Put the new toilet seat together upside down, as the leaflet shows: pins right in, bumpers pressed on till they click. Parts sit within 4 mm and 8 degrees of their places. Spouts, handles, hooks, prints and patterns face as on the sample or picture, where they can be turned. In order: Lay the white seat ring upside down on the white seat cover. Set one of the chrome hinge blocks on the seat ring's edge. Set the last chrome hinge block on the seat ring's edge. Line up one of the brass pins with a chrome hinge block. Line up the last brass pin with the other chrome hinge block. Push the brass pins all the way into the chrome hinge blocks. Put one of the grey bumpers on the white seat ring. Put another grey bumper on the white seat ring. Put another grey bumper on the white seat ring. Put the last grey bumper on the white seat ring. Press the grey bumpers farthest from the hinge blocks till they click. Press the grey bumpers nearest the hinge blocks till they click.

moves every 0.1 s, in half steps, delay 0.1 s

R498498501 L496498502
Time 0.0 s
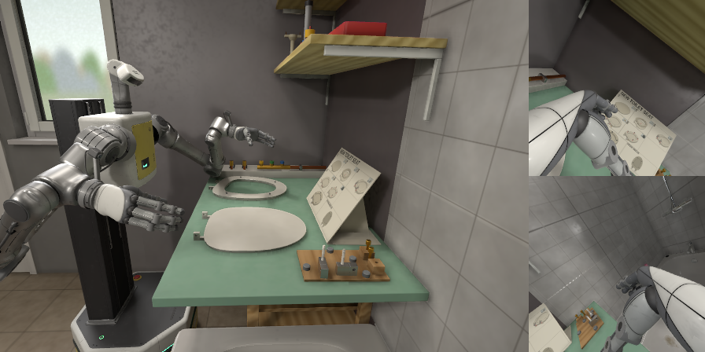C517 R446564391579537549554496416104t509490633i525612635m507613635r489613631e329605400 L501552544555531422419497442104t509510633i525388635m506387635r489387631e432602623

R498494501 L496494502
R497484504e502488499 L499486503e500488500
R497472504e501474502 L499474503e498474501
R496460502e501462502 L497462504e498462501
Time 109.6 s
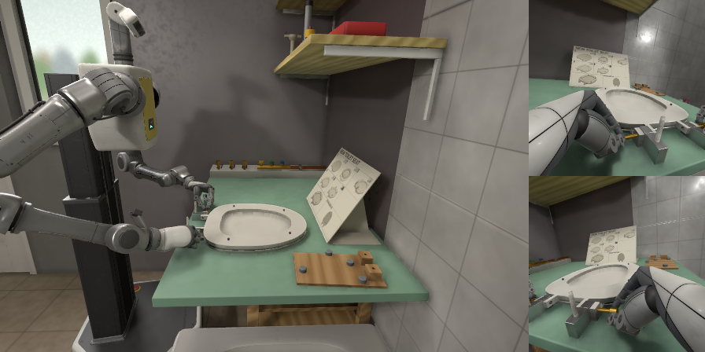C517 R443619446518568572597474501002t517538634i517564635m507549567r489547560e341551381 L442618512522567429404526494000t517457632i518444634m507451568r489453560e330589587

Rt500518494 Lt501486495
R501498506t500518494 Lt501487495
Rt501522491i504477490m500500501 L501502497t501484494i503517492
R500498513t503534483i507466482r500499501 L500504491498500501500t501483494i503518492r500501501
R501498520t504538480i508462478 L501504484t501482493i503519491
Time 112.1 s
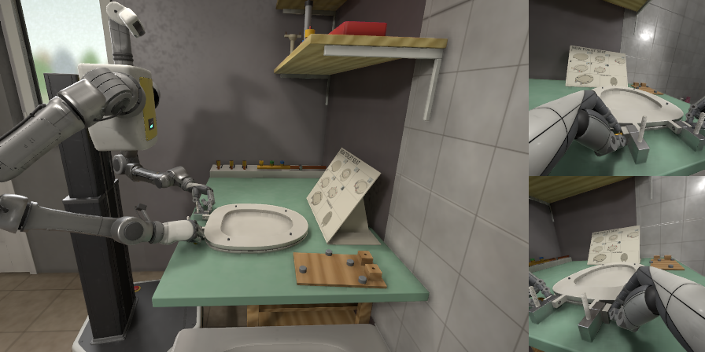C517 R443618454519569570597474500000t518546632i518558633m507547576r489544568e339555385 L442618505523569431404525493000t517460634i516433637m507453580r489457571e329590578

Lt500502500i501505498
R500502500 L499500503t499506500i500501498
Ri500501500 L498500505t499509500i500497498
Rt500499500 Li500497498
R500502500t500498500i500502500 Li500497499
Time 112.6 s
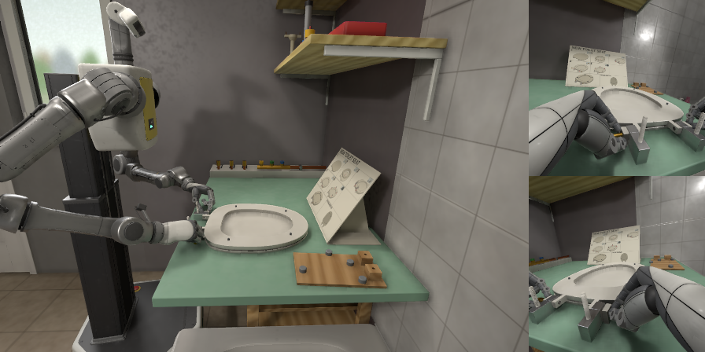C517 R443618454519569570597474500000t518546632i518558633m507547576r489544568e339555385 L442618505523569431404525493006t516465634i516433635m507453580r489457571e329590579

hold
R501500497t499495500i499505500 L502500504i500499501
R501500488t498489501i498510501m500500502r500500501 L503500510
R502502478t498487502i498512502r500499502 L504502516
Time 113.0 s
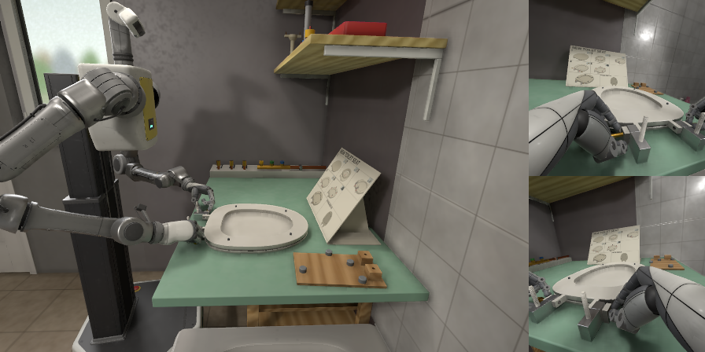C517 R443619453518569570597474500000t518544632i518561633m507547576r489544568e339555385 L442618506523569431404525493011t515469634i517430635m507453580r489457571e329590579

R501502472t498491502i499507502m500500502r500499503 L505502522
R500502470i500501501m500500502 L507502526
R500504470 L506502529
R499504471t501504500m500500502r500500501 L504504529t501497500i500502500
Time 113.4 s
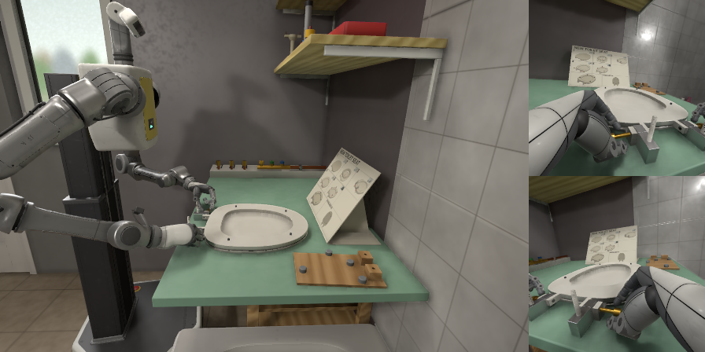C517 R444619448518569570597474500011t515532634i516571635m507547579r489543570e340552383 L443618510523569431404526494011t515469634i517430635m507453580r489457571e330590583

R494502476t501506500i500496500 L500504527t501494500i500504500
R492502484 L497504524i500504500
R494500492t501504500i500496500 L495504521t501495500i500505500
Rt501504500i501496500 L494502514t501496500i500505500
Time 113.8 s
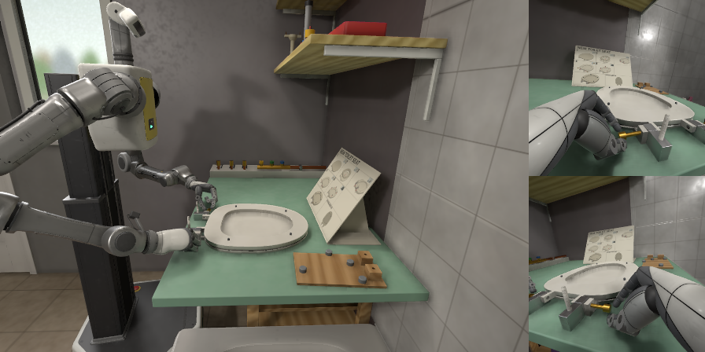C517 R443620442518569570597474500004t516537634i517567635m507547580r489543571e340549380 L443619515523569431404525494004t516464634i517433635m507453580r489457571e330589588

Rt501504500i501496500 Lt501496500i501505500
Rt501504500i501496500 L499500503t501496500i501505500
Rt501504500i500496500 Lt501496500i501505500
Rt501504500i500496500 Lt501496500i500505500
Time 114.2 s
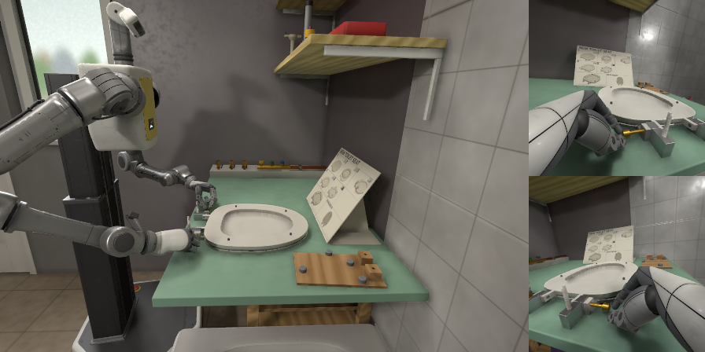C517 R442620442518569570597474500000t517541634i518562635m507547580r489543571e340549380 L442620517523569431404525493000t517459634i518439636m507453580r489457571e329588590

Rt501504500i500495500 Lt500498500i500502500
R500500504i500495500 L499500498t500494498i501507497m500500499r500500499
R500500509t500505498i501494498m500500499 L499500494t501492498i502509497m500500498r500500498
R499500512t502521492i504479491m500500497r500501497 L499500489t501492497m500500497r500499497
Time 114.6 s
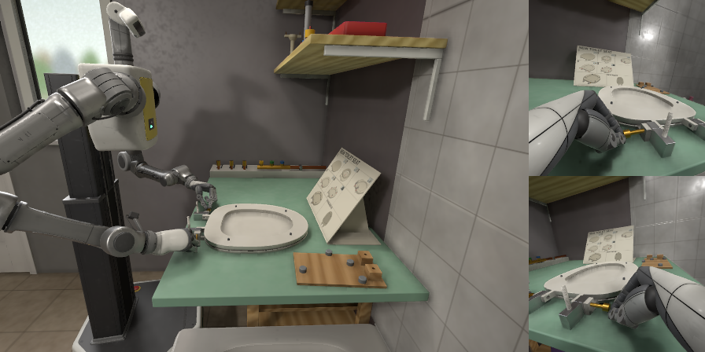C517 R442620442518569570597474500000t517545635i517559636m507547580r489543571e340549380 L442620517523569431404526493000t517456634i518442636m507453580r489457571e329588590

R499498516t502522491i504479490m500500496r500500497 L499500485t500497499i501505499m500500496r500500497
R497498524t501512496i502488495r500500497 L499500476t500497499r500499497
R499498532t501502499i501495499m500500497r500500497 L499500469t500497499m500500497
R499500537i501496499m500500497r500500497 L498500465t500497499
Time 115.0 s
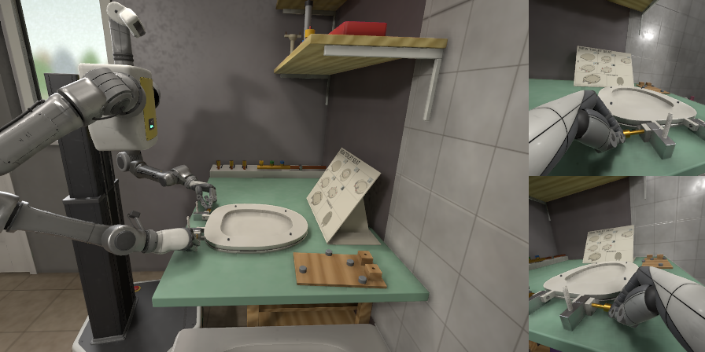C517 R443620443519570569597474500000t518547634i518558636m507547577r489543568e340550381 L443619516524569432404526493000t518454634i517441636m507453576r489456567e329588588

R499500541m500500497r500500497 L498502462t500496499i502510497
R498500548t501504498m500500497r500501498 L498502458t501486495i503520493
R499500550m500500499 L498502458t501486494i503520492
R500500552i501498499r500501500 L497504456t501487495
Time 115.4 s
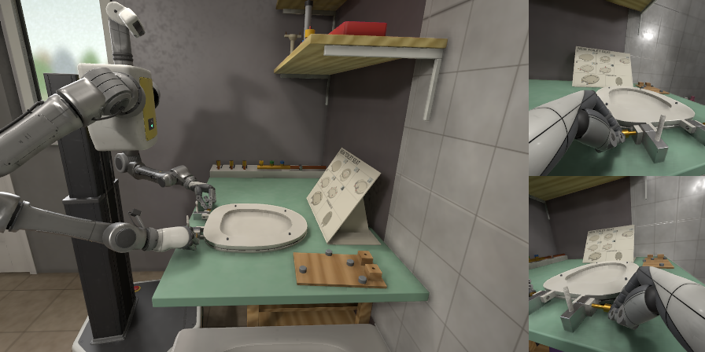C517 R442620445519570569597474499000t517544634i518556635m507547573r489544565e338551383 L443619513524570432404526492000t518453634i517440637m507453574r489456566e329589584

R502500546 L499508460t501487495i504520492
R502500546 L499508460t501486494i504521491
R503500496498500501500t501504499m500500501 L501500506500500500500t501485494i504522491m500500499r500500499
R501500502500500500500i501499500 Lt501484493i504524490
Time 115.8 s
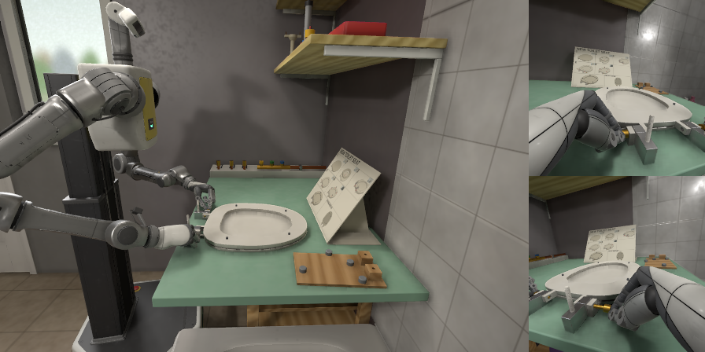C517 R442620448520571568597474499000t517544634i518556635m507547573r489545565e338553385 L442619511525570432404526492000t518452633i517440636m507453574r489455566e328589581

Lt501484493
Lt501482492i501524489
Lt501483493i501523490
Rt500501499i500499500r500500501 L500504504t502482492i502524489
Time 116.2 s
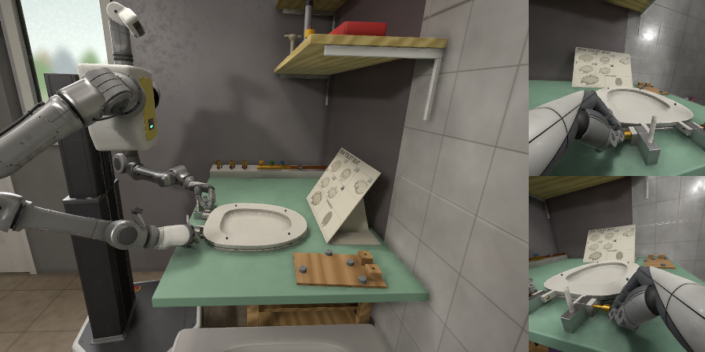C517 R442620448520571568597474498000t518545634i518557636m507547574r489545565e337553385 L443618512525569432404526492000t518452633i520442636m507453573r489456565e328589582

R501498502t499492500i499508501m500500503r500499503 L498508510t502481491i503525488m500499499r500500499
Rt497483500i498516501m499500506r500499505 L499508512t502480491i503526488
Rt497482500i498518500r500499505 L500504509t502480491i504525488
Rt498488500 Lt502479490i505526487r500499499
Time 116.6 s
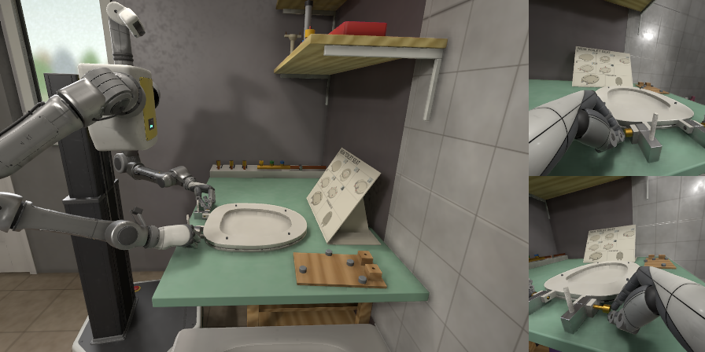C517 R442620448520570568597474499002t516537634i517564636m507547577r489544568e338552385 L442620513524569432404526492000t518452633i518442636m507452573r489456564e328589583

Rt499496500m500500501r500500502 Lt502478490i505527487m500500499
Lt502477489i505528486
Lt503476488i506529485
Rt500500501 Lt503475488i506530485
Lt504482492i505522490m500500497r500499497
Rt500501500 Lt502491496i503514495
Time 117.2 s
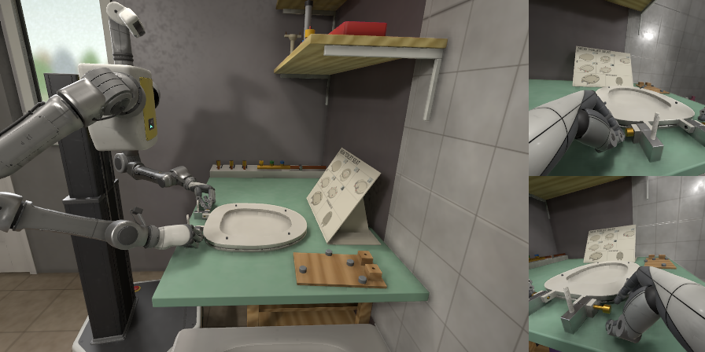C517 R442620448520570568597474499019t515527634i516576636m507547580r489544571e338552385 L443620513524569432404526492000t518452633i518443636m507452572r489455563e328589583

Rt500501500 Lt500501499i501504498m500500497
R501500506 Lt500502499i501503499m500499499
R500498513 Lm500500501r500501502
R501496520 Lm500501503r500501503
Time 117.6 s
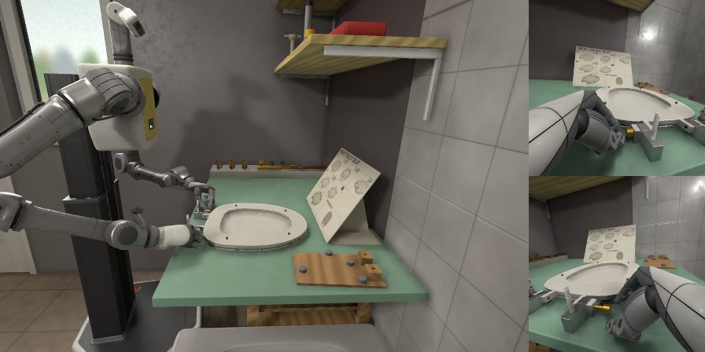C517 R442620448519571568597474499017t515528634i516576636m507547580r489544571e338552385 L443620513524569432404526492000t518455633i518442636m507452568r489454561e328589583

R500494522 Lm500501504r500501503
R500496518 Lr500501502
R500498509t500499500 Lt499507501i500499501m500500509r500502508
Lt500503501i500500501
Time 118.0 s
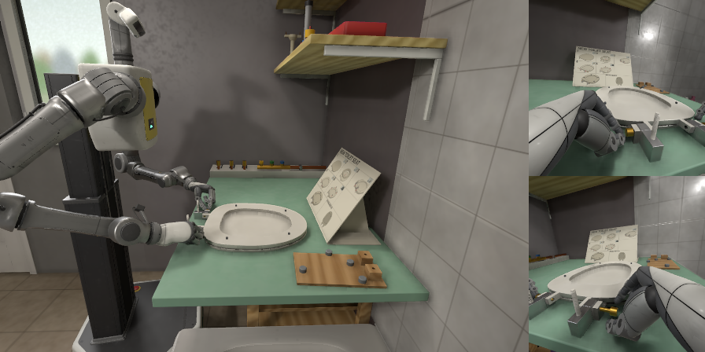C517 R442619452520571568597474499018t515528634i516576636m507547580r489544571e337554387 L443620513524569432404526492000t518456633i518443636m507453572r489455564e328589583

hold
Rt501504500i500497500 Lt500500501i500502500
Rt501505500i500496500 Lt500499501
Rt501505500i500496500 Lt500498500
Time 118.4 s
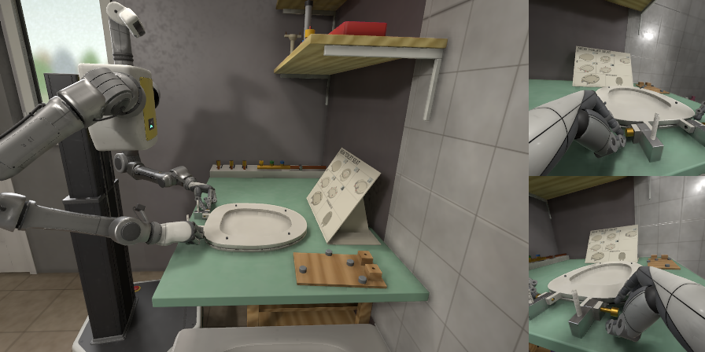C517 R443619452520570568597474499017t515528634i516575636m507547580r489544571e337554387 L443620513524569432404526492000t517459634i518444636m507453580r489457571e328589583

Rt501504500i500496500 Lt501497500i500501500
Rt501504500i500496500 Lt501496500
Rt500504500i500496500
Rt500504500i500496500 Lt500493498i501510497
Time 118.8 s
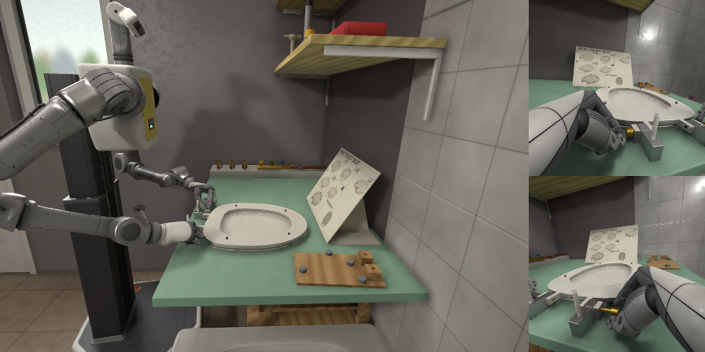C517 R443619452520570568597474499009t516534634i517571636m507547580r489544571e337554387 L443620513524569432404526492000t517458634i518443636m507453580r489457571e328589583

Rt501504500i501496500 Lt502477490i504526488m500500497r500500497
Rt501504500i501496500 Lt502483493i503519492
Rt501504500i501495500 Lt501493497i501508497m500500496r500500497
Rt502507497i501491497r500500499 Lt501498499i500503499m500500497r500500497
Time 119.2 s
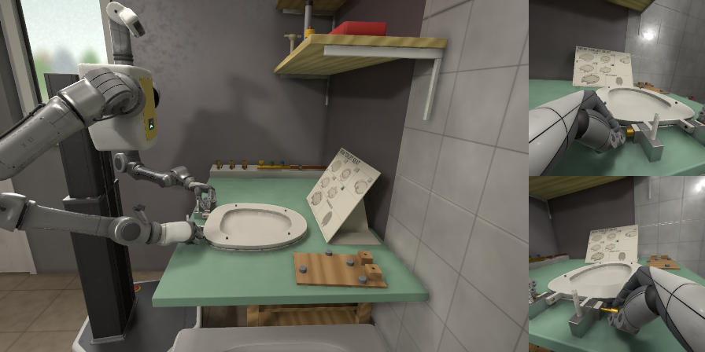C517 R443619452520571568597474499003t516538635i517566636m507547580r489544571e337554387 L443620513524569432404526492000t518456634i519446635m507453578r489457569e328589583

Rt504520492i503479491m500500497r500500497 Lt500498499i499503499m500500497r500500497
Rt506529486i505470485 Lm500500497r500499497
Rt506531486i505470485m500500496r500500497
Rt507535483i506466482m500500497r500500497 Li501503499
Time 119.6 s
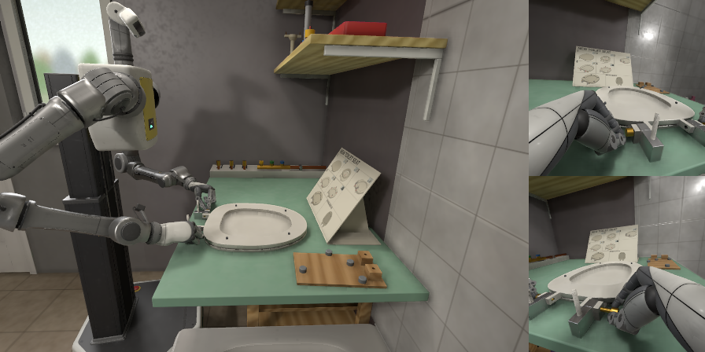C517 R443619452520571568597474499000t517540634i518563635m507547578r489544569e337554387 L443620513524569432404526492000t517457634i518445636m507453574r489456565e328589583

Rt505536481i507464480m500500497r500500497 Lt501497498
Rt505537481i507463480m500500497r500500497 Lm500500501r500500501
Rt505536481m500500497r500501497
Rt504536481i507464480m500500497r500501497
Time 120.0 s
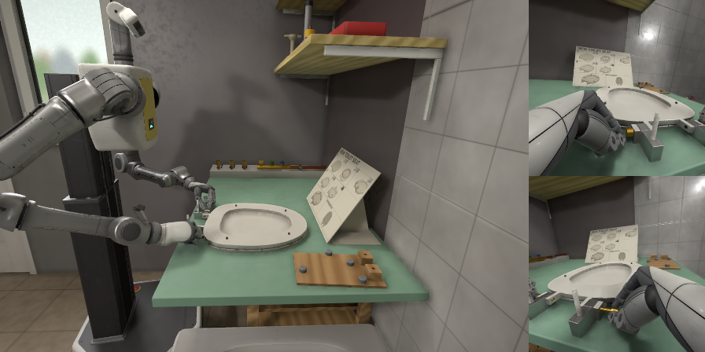C517 R443619452520570568597474499000t517541634i517563635m507548574r489544565e337554387 L443620513524569432404526492000t517458633i519445636m507453573r489456565e328589583

Rt504534483i507465482m500500497r500501497
R500500504t504533484i507467483m500500497 L500500500
R500500509t503532485m500500497r500501498 L499500498
R499498516t503530485i506469484m500501497 L499498494
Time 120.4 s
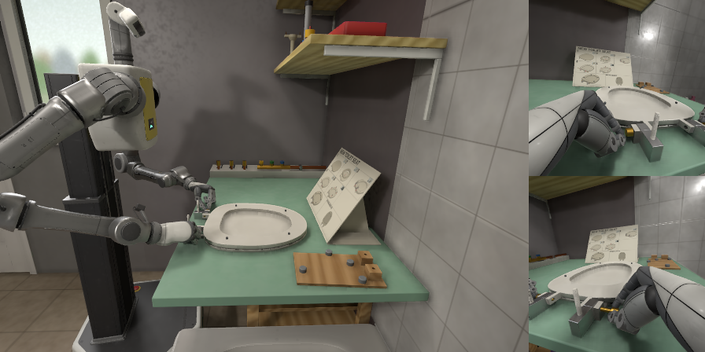C517 R443619452520571568597474499000t517541634i517563635m507548570r489545562e337554387 L443620513524569432404526492000t517458633i519445636m507453574r489456565e328589583

R500498522t503530486i506469485r500501499 L500498491
R500500527t503529487i506470486 L501500488
R501500533t503530486i506469485 L501500484
R501500533t503530486 L499500480
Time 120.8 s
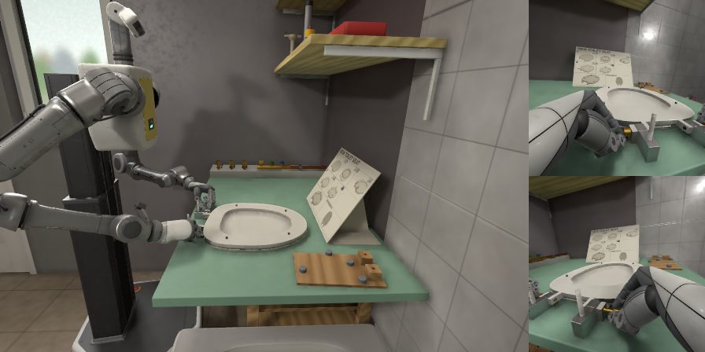C517 R442619455520571568597474499000t518544632i518559634m507549567r489546560e337555388 L442620512525570433404526492000t517458633i518445636m507453574r489456565e328589582

R501506524t502522489i505477488 L501502484
R503506523t502523489i505476487 L501502484
Rt498493503i499504502m500498513r500497511 L501502484
Rt499500501i500498500m500498512r500497510
